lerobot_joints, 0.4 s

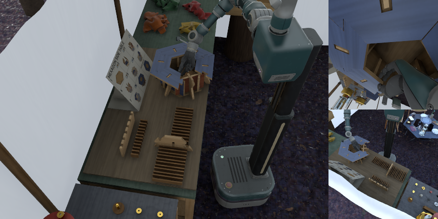R joints 6 82 -51 96 153 -31 73, 414 -305 952, 53 85 -7, -6 -5 -100, 14, tips 15 32 124, 24 60 125, 6 60 125, -10 43 56, -22 42 50. Torso joints 860. Base. Camera 570 966 2191, -3 -63 -78, -100 9 -4
{"j1.pos": 5.5, "j2.pos": 81.7, "j3.pos": -51.1, "j4.pos": 95.6, "j5.pos": 152.5, "j6.pos": -30.9, "j7.pos": 72.8, "grip.pos": 14, "thumb_x.pos": 14.9, "thumb_y.pos": 31.6, "thumb_z.pos": 124.3, "index_x.pos": 24.3, "index_y.pos": 60.3, "index_z.pos": 125.0, "middle_x.pos": 6.0, "middle_y.pos": 60.3, "middle_z.pos": 125.3, "ring_x.pos": -9.8, "ring_y.pos": 42.8, "ring_z.pos": 56.0, "little_x.pos": -21.9, "little_y.pos": 41.9, "little_z.pos": 50.4, "t1.pos": 859.7, "forward.pos": 0.0, "left.pos": 0.0, "turn_left.pos": 0.0}

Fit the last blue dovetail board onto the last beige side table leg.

{"j1.pos": 14.8, "j2.pos": 86.3, "j3.pos": -49.0, "j4.pos": 102.7, "j5.pos": 130.7, "j6.pos": -42.5, "j7.pos": 97.0, "grip.pos": 22, "thumb_x.pos": 14.9, "thumb_y.pos": 29.4, "thumb_z.pos": 124.3, "index_x.pos": 23.3, "index_y.pos": 64.7, "index_z.pos": 124.9, "middle_x.pos": 6.0, "middle_y.pos": 64.1, "middle_z.pos": 125.3, "ring_x.pos": -9.8, "ring_y.pos": 40.3, "ring_z.pos": 63.6, "little_x.pos": -22.1, "little_y.pos": 40.0, "little_z.pos": 55.8, "t1.pos": 859.7, "forward.pos": 0.0, "left.pos": 0.0, "turn_left.pos": 0.0}
